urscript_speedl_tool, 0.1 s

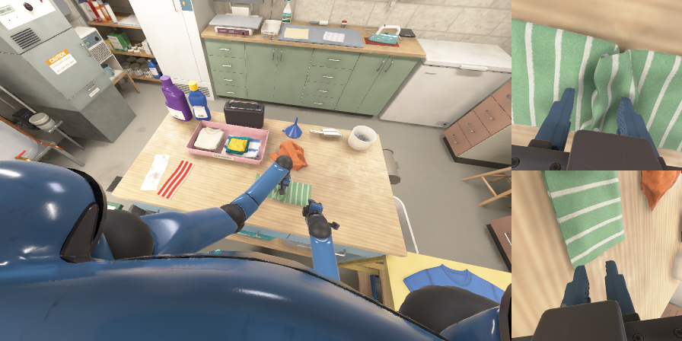R 265 789 298, 16 70 70, 16 -72 68, 22. L 120 824 408, 0 100 1, 98 1 -22, 50. Base. Camera 851, 0 85 53, 100 0 0

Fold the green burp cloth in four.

speedl(in_tool([0.002, 0.009, 0.007, 0.10, -0.01, -0.01]), a=5) # right
rq_move(195) # right
speedl(in_tool([0.001, -0.003, -0.019, 0.00, 0.00, 0.00]), a=5) # left
rq_move(118) # left
set_base([0.000, 0.000, 0.00])
